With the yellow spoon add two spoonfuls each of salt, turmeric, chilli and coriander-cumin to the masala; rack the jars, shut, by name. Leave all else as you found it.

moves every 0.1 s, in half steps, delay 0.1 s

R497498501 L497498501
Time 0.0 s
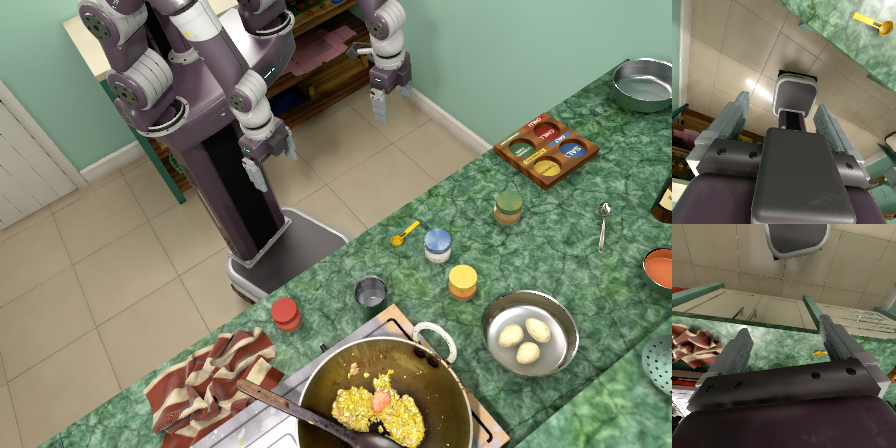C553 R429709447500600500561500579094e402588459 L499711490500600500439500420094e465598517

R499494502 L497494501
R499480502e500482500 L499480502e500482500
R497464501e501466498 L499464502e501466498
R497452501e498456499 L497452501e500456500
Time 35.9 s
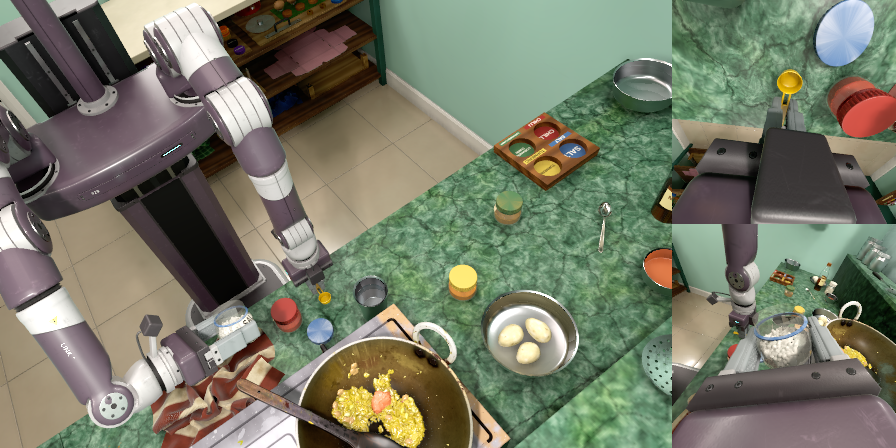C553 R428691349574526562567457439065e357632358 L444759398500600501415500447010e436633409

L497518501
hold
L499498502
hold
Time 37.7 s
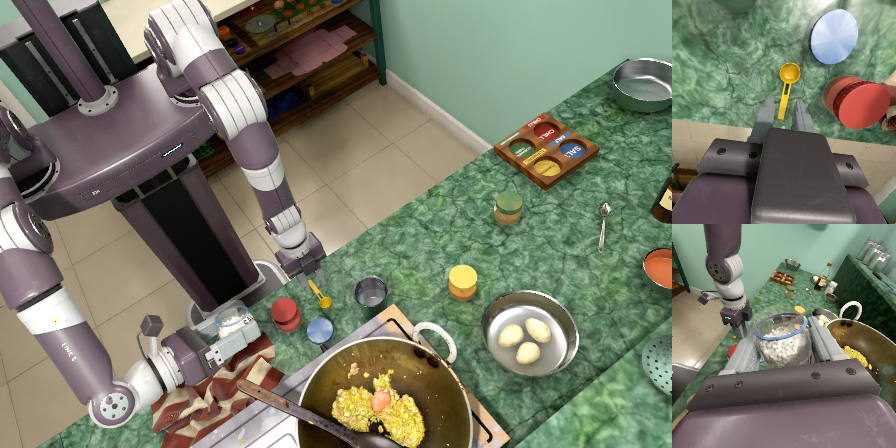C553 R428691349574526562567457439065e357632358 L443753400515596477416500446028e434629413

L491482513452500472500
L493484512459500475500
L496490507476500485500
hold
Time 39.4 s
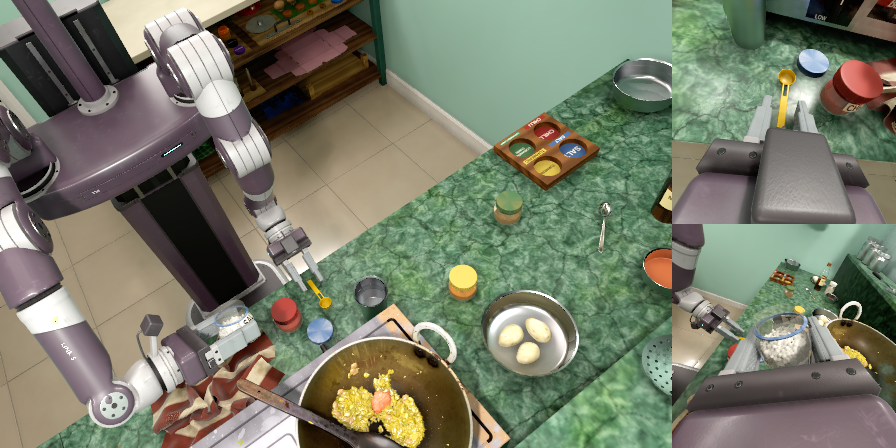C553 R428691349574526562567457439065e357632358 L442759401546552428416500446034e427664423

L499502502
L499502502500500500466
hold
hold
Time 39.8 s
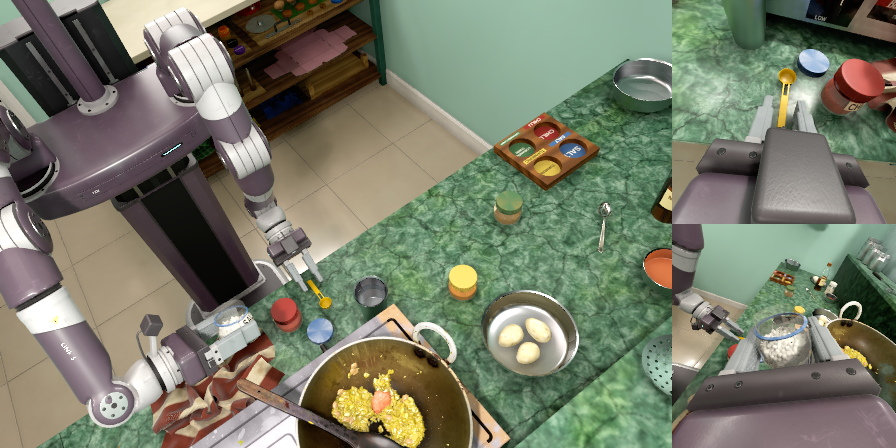C553 R428691349574526562567457439065e357632358 L442760401547551428416500446010e426665424

hold
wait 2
L498480499
L498452499504500505500
L499424497513500509500
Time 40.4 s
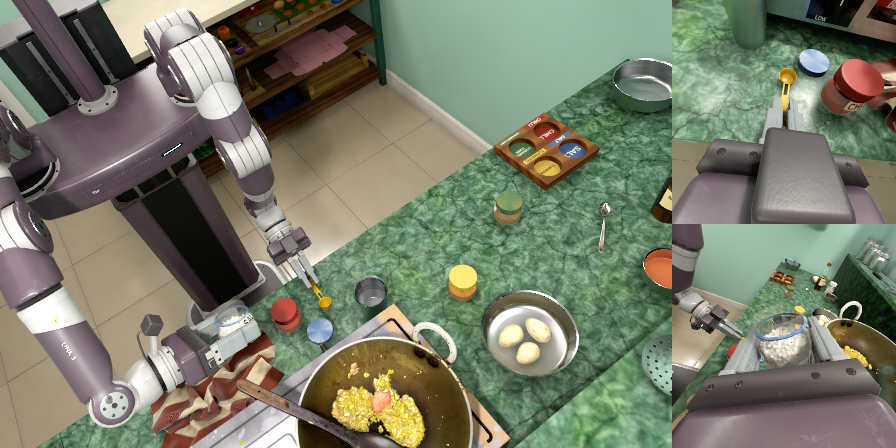C553 R428691349574526562567458439065e357632358 L442757401546552428416500446010e427660422

L498406499522502514500
L497398494528504515500
L494396485530504516500
L492398477531506519500
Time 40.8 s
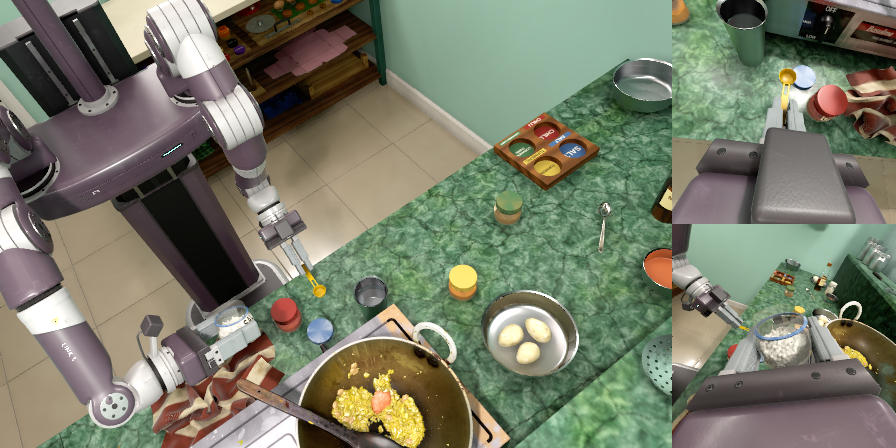C553 R428691349574526562567458439065e357632357 L442737400539568438415500447010e429627418

L490400472532508520500
L490400472533508518500
L489398469533508518500
L490398467533508518500
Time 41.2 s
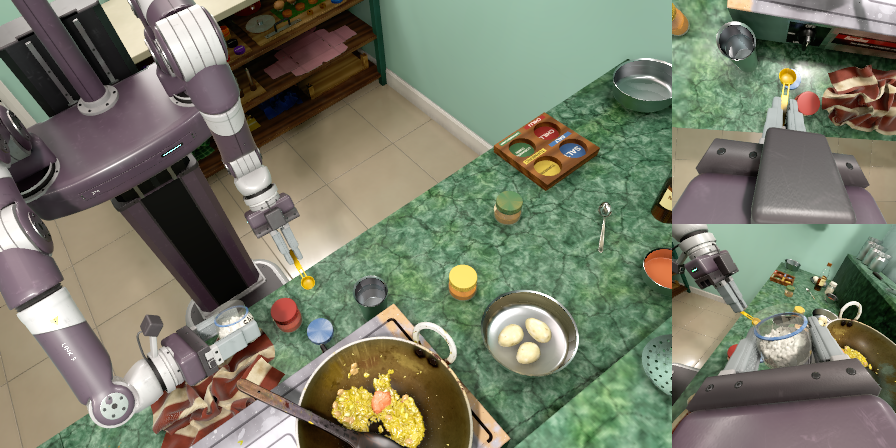C553 R428691349574526562567458439065e357632358 L440715393525585454412500452010e423593423

L487398466533508515500
L472402460520514509500
L455408453507518504500
L448412449502520501500
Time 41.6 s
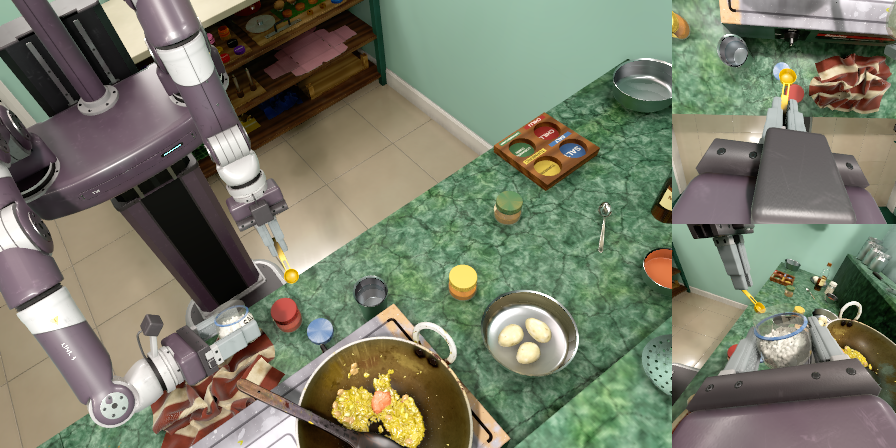C553 R428691349574526562567458439065e357632358 L437696386515594469409500458010e416578429

L444412447500520500500
L443412446500518500500
L444414447501518503500
L452428449504516502500
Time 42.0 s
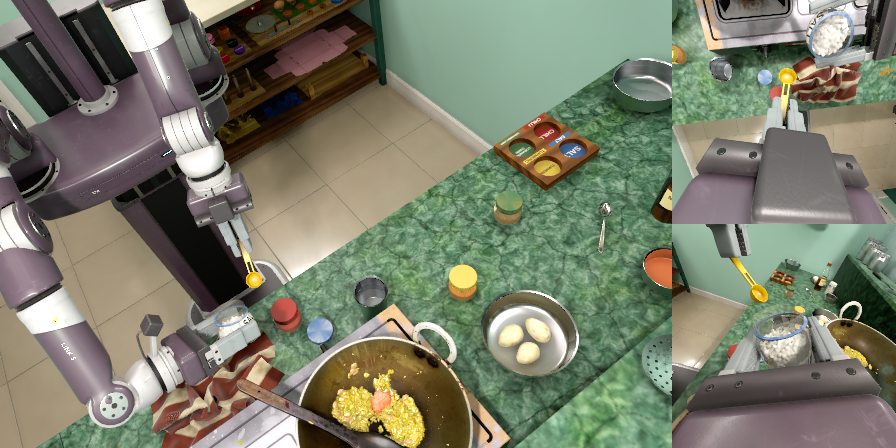C553 R428691349574526562567457439065e357632358 L425675373510594468404501473010e406568437

L464448453507512504500
L481480464512506504500
L495506475514502503500
L500510487510502503500
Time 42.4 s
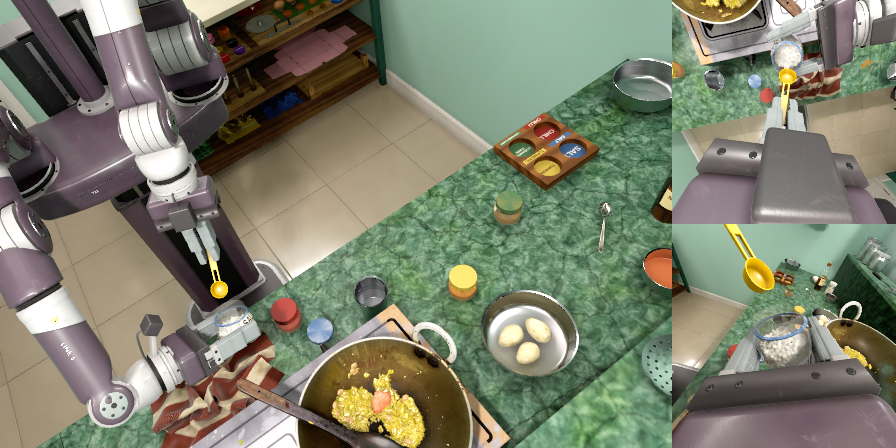C553 R428691349574526562567457439065e357632358 L419667363506596474402500480010e405569431

hold
hold
hold
hold
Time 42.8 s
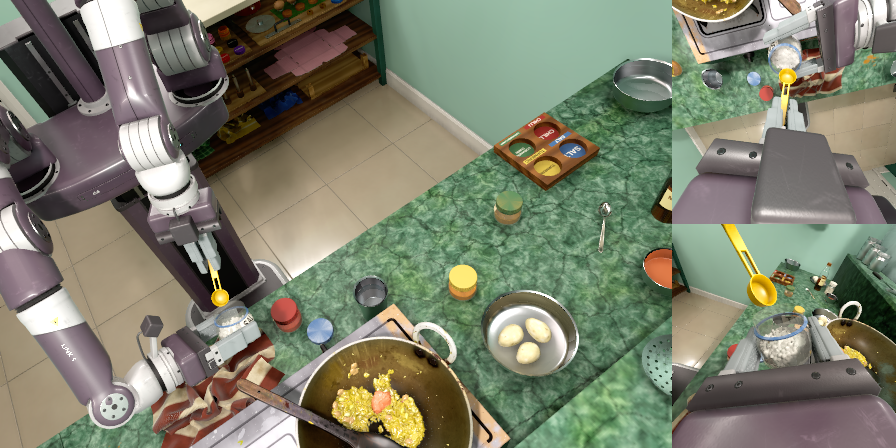C553 R428691349574526562567457439065e357632358 L420668362504597477402500481010e406570430

L507506492507498499500
L512516482515498501500
L509524475516498504500
L504528475512500502500
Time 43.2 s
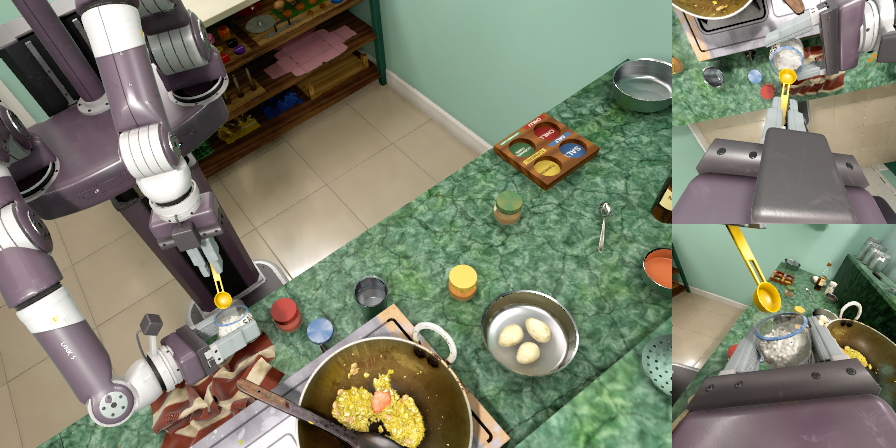C553 R428691349574526562567457439065e357632358 L421671360503599484402500480010e407574423

L500528479509502500500
L497526485
L498516492500500500500
L499508497
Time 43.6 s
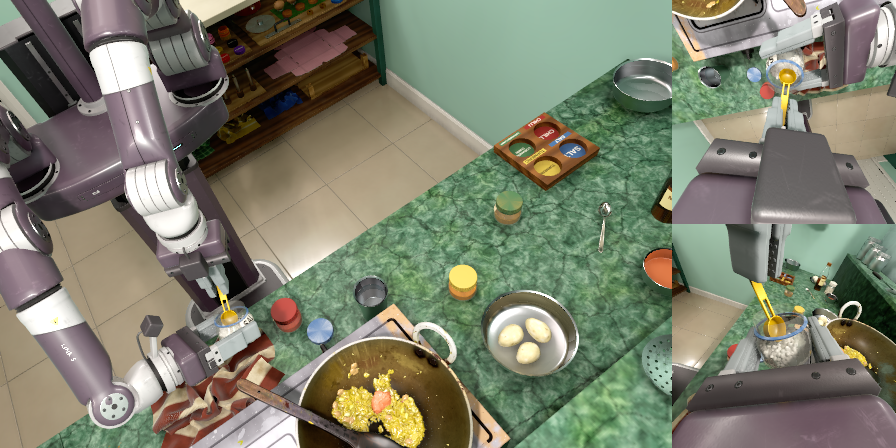C553 R428691349574526562567457439065e357632358 L421677355503599490402501480010e408580417

L501504494
L501500489
L502496488
L501494489496500500500
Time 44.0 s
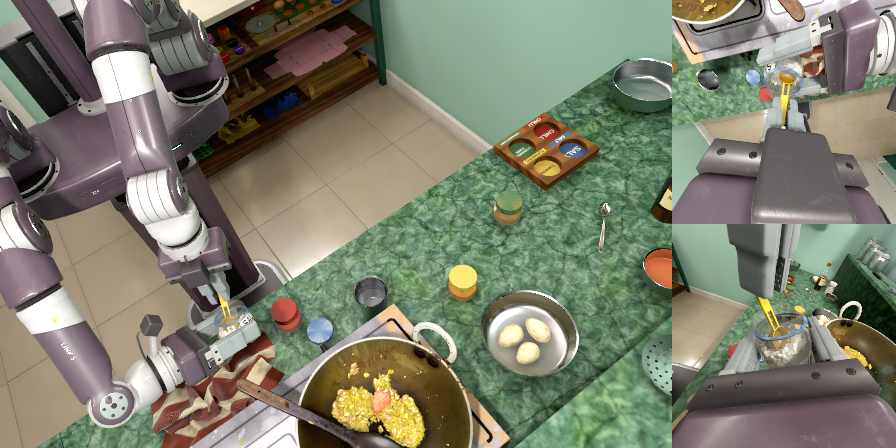C553 R428691349574526562567457439065e357632358 L422677353502600490402500480010e408582415

L502494492489500499500
L502496496486500497500
L501500503475500496500
L498504508467500494500
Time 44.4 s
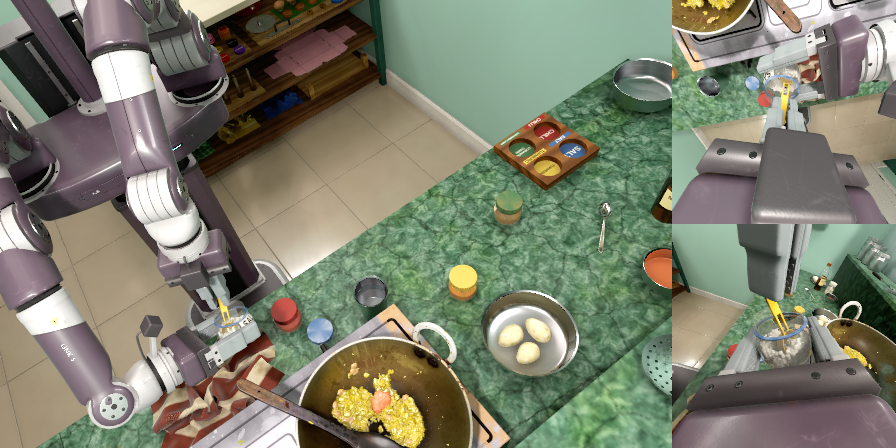C553 R428691349574526562567457439065e357632358 L422677350504598482402500480010e408579418

L498506512463500493500
L499508515463500493500
L497510514463500493500
L496510516464500494500
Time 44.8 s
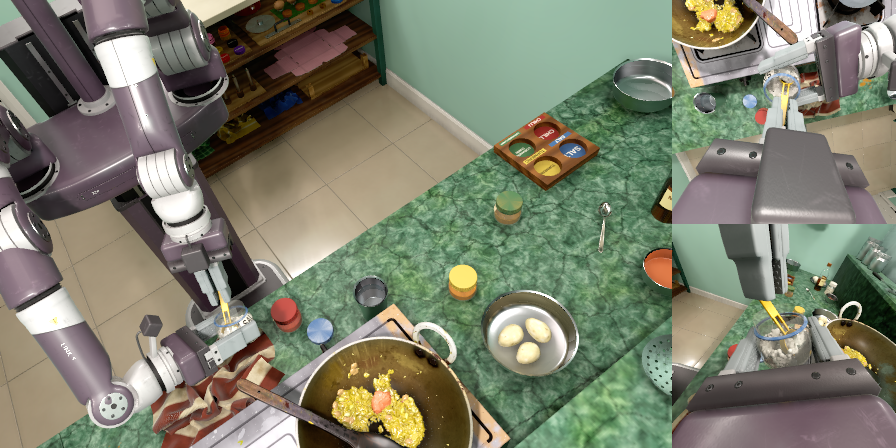C553 R428691349574526562567457439065e357632358 L422679353509590457402500480010e407576425

L497506519465500493500
L497500523467500494500
L497496526469500494500
L499494527469498494500
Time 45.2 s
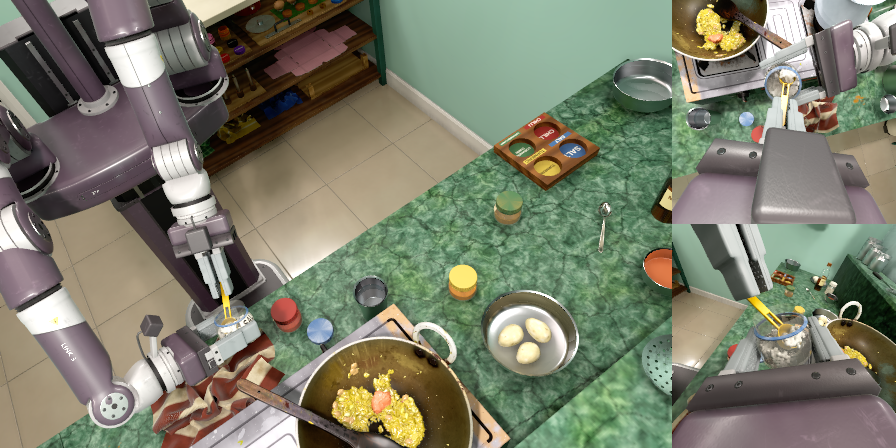C553 R428691349574526562567458439065e357632358 L421681356513577438402500480010e406576428

L499492527472498494500
L498488524476500494500
L498484521484500496500
L497484519489500499500
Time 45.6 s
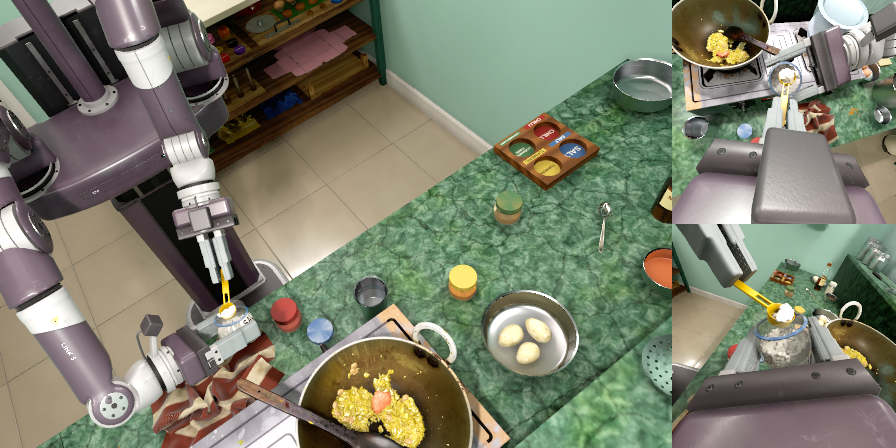C553 R428691349574526562567457439065e357632358 L421679362516562423402500479010e406578429

L498490512494500499500
hold
L499498502
hold
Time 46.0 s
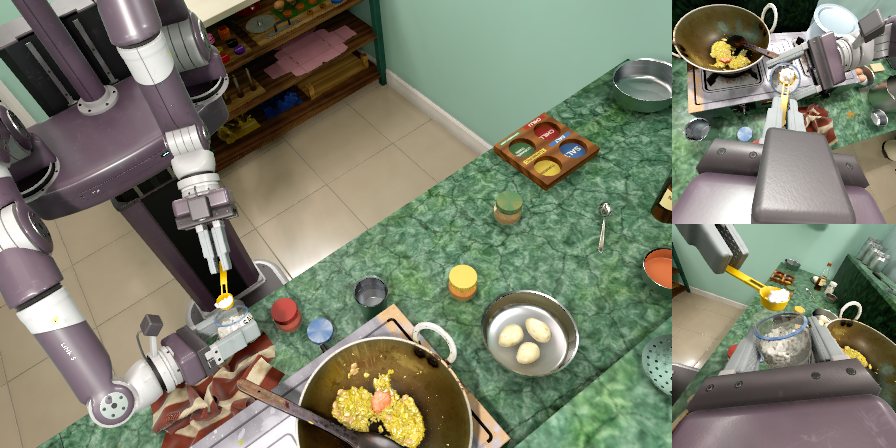C553 R428691349574526562567457439065e357632358 L420677364517558420402500479010e406577431

hold
L499498502
L501496503
L507484508500498500500
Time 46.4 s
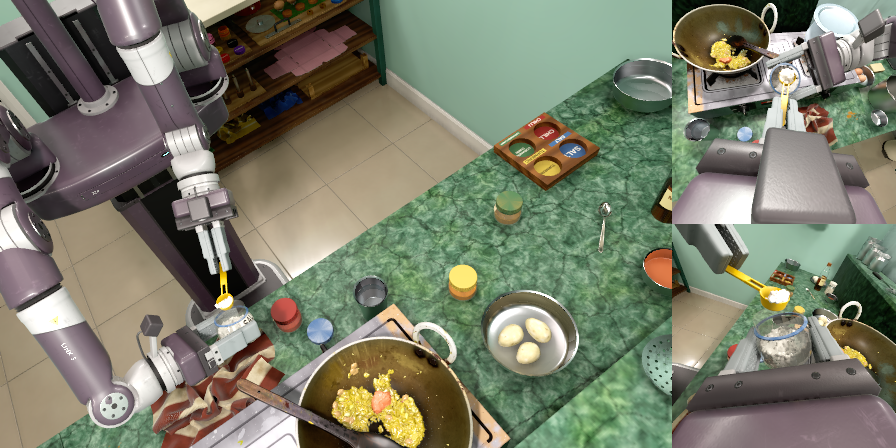C553 R428691349574526562567457439065e357632358 L420677364517558420402500479010e406577431

L519476515500494500500
L550482513500486500500
L580492504500478500500
L594500499500476500500
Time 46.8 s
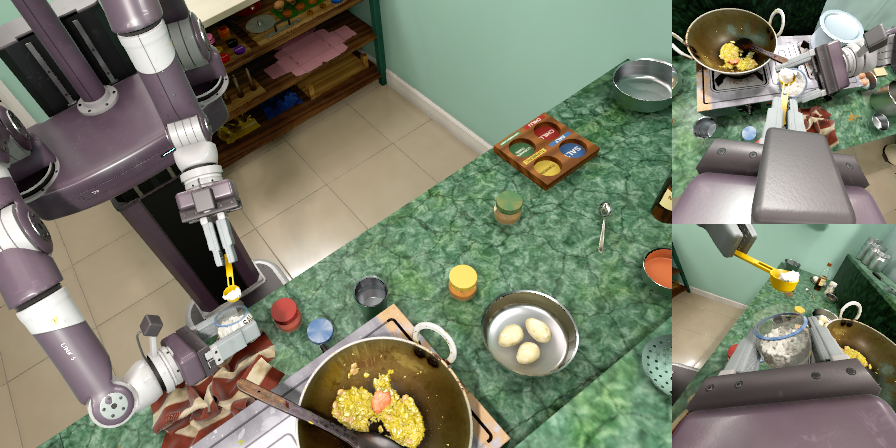C553 R428691349574526562567457439065e357632358 L428674366523558422404500472010e409575434

L599504494500476500500
L595508483497476501500
L586514472495478504500
L570524454494482506500
